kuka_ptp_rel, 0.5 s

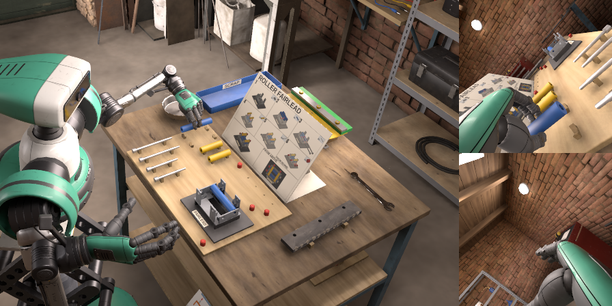R joints 24 35 62 140 80 -83 88, 317 -367 575, 64 76 12, 75 -65 11, 96, tips 15 -12 123, 21 106 124, 4 106 125, -13 107 122, -28 104 102. L joints 18 45 37 52 86 -99 -104, 413 563 69, 38 -23 -90, -47 79 -40, 19, tips 15 -29 124, 24 -63 125, 6 -64 125, -10 -41 57, -22 -41 52. Torso joints 300. Base. Camera 380 -1127 1417, 8 75 -66, 100 -3 8

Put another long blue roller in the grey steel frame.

R: PTP_REL {A1 0.00, A2 0.04, A3 -0.09, A4 0.07, A5 -0.06, A6 0.04, A7 0.08}
L: PTP_REL {A1 -9.53, A2 -9.26, A3 -0.33, A4 35.16, A5 -5.76, A6 5.57, A7 27.26}
L: GRIP(4.8)
L: SET_little({little_x -0.6, little_y -1.7, little_z -1.6})
